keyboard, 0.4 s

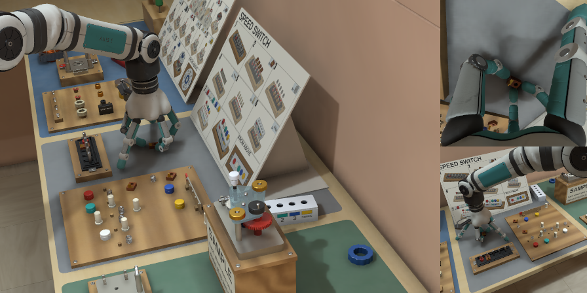R -211 840 1472, 0 100 0, 97 0 -23, 31, tips 0 -24 133, 109 -36 133, 14 19 133, -14 19 133, -113 -36 129. Camera 1642, -3 50 87, 100 6 0

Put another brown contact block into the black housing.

> f3 index 1 0 0
